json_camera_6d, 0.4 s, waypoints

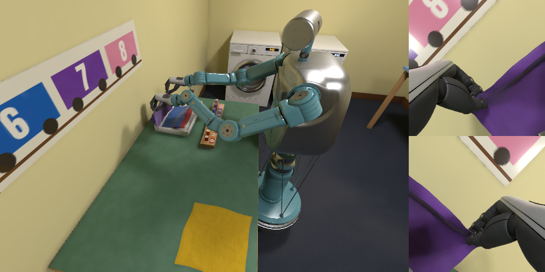R -222 -275 1255, -56 53 64, -80 -56 -24, 0, tips 15 38 126, 21 53 126, 5 52 127. L -266 -151 1111, -56 53 64, 80 56 24, 0, tips 15 -38 125, 21 -53 126, 4 -52 126. Base. Camera 818, 1 -75 -66
{"right": {"position": [-0.222, -0.275, 1.255], "rotation": [-0.229, 0.638, -0.735, -0.797, -0.557, -0.235], "gripper": 0.000, "thumb": [0.015, 0.038, 0.126], "index": [0.021, 0.053, 0.126], "middle": [0.005, 0.052, 0.127]}, "left": {"position": [-0.266, -0.151, 1.111], "rotation": [0.225, -0.641, 0.734, 0.795, 0.556, 0.242], "gripper": 0.000, "thumb": [0.015, -0.038, 0.125], "index": [0.021, -0.053, 0.126], "middle": [0.004, -0.052, 0.126]}, "base": [0.000, 0.000, 0.000]}

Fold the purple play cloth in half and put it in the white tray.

{"right": {"position": [-0.222, -0.275, 1.254], "rotation": [-0.229, 0.639, -0.734, -0.796, -0.557, -0.236], "gripper": 0.000, "thumb": [0.017, 0.058, 0.119], "index": [0.020, 0.042, 0.121], "middle": [0.005, 0.045, 0.123]}, "left": {"position": [-0.265, -0.151, 1.110], "rotation": [0.226, -0.642, 0.733, 0.795, 0.556, 0.242], "gripper": 0.000, "thumb": [0.016, -0.056, 0.119], "index": [0.020, -0.041, 0.122], "middle": [0.005, -0.046, 0.122]}, "base": [-0.001, -0.072, -0.011]}
